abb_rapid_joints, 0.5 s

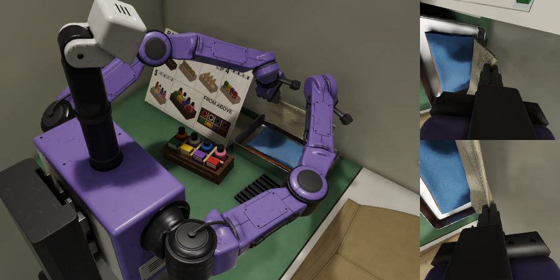R joints 85 14 104 52 -90 -86 -36, 737 -96 186, 46 7 -88, 87 14 47, 5. L joints 120 -2 31 60 113 55 -51, 709 85 186, 47 8 -88, 87 14 47, 5. Torso joints 718. Base. Camera -176 -579 1062, 47 53 -70, 75 -67 0
T_ROB_R: MoveAbsJ [85.3,14.0,103.6,52.2,-89.7,-85.9,-35.7], vmax, fine, tool0;
T_ROB_R: g_MoveTo 4.8;
T_ROB_L: MoveAbsJ [120.5,-2.2,31.5,60.0,112.7,55.3,-50.8], vmax, fine, tool0;
T_ROB_L: g_MoveTo 5.0;
Set_torso [717.5];
Set_base [0.0,0.0,0.0];

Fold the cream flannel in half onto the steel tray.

T_ROB_R: MoveAbsJ [84.8,13.6,103.2,51.4,-90.5,-84.4,-36.4], vmax, fine, tool0;
T_ROB_R: g_MoveTo 4.4;
T_ROB_L: MoveAbsJ [119.2,-2.5,31.3,58.8,112.5,55.0,-50.9], vmax, fine, tool0;
T_ROB_L: g_MoveTo 4.6;
